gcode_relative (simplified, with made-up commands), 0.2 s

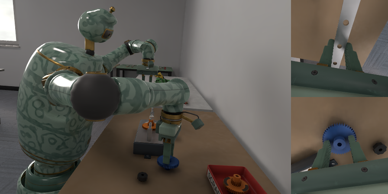R 491 -286 44, 0 0 -100, -35 -94 0, 38. L 421 212 170, 0 0 -100, -100 9 0, 24. Base. Camera 392 -892 383, 2 97 -23, 100 -1 5

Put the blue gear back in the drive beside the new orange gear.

T1 G91 G1 X0.6 Y-0.1 Z0.1 A0.0 B0.0 C0.0 S0.0
T2 G91 G1 X0.0 Y0.0 Z0.0 A0.0 B0.0 C0.0 S0.1
